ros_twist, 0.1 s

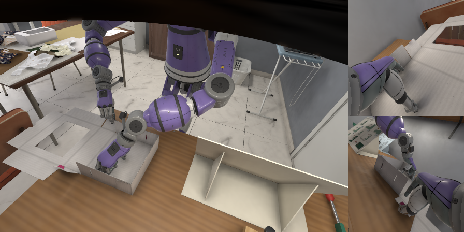R 414 -104 41, 17 32 -93, 71 62 34, 18, tips 17 22 125, 15 67 125, 6 43 74, -10 40 66. L 580 56 12, -3 -11 -99, -97 22 1, 69, tips 15 9 123, 15 -107 123, 6 -43 74, -10 -40 66. Base. Camera 797 402 607, -67 -34 -66, -52 85 10

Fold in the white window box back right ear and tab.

right_twist: {linear: {x: 0.128, y: 0.019, z: 0.036}, angular: {x: -0.20, y: 0.26, z: -0.48}}
right_gripper: {position: 0.014}
right_thumb: {thumb_x: 0.000, thumb_y: 0.000, thumb_z: 0.000}
right_index: {index_x: 0.000, index_y: 0.000, index_z: 0.000}
right_middle: {middle_x: 0.000, middle_y: 0.000, middle_z: 0.000}
right_ring: {ring_x: 0.000, ring_y: 0.000, ring_z: 0.000}
left_twist: {linear: {x: 0.000, y: 0.000, z: 0.000}, angular: {x: 0.00, y: 0.00, z: 0.00}}
left_gripper: {position: 0.069}
left_thumb: {thumb_x: 0.000, thumb_y: 0.000, thumb_z: 0.000}
left_index: {index_x: 0.000, index_y: 0.000, index_z: 0.000}
left_middle: {middle_x: 0.000, middle_y: 0.000, middle_z: 0.000}
left_ring: {ring_x: 0.000, ring_y: 0.000, ring_z: 0.000}
cmd_vel: {linear: {x: 0.000, y: 0.000}, angular: {z: 0.00}}
